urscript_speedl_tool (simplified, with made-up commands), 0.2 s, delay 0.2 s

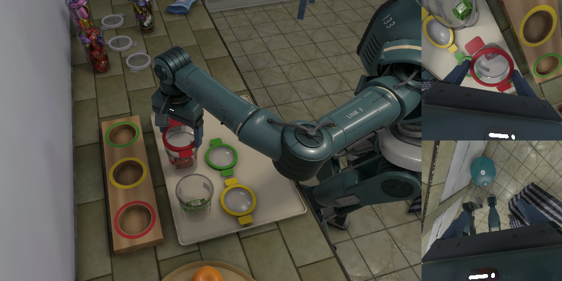R 321 578 1062, 0 100 0, 48 0 88, 110. L -76 628 542, 0 100 -2, -87 1 49, 92. Base. Camera 772, 0 77 64, 100 0 0

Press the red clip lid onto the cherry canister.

right: speedl(in_tool([0.000, 0.000, 0.000, 0.00, 0.00, 0.00]), a=5)
right: rq_move(0)
left: speedl(in_tool([-0.012, 0.002, 0.033, -0.01, 0.18, 0.00]), a=5)
left: rq_move(65)
set_base([0.000, 0.000, 0.00])
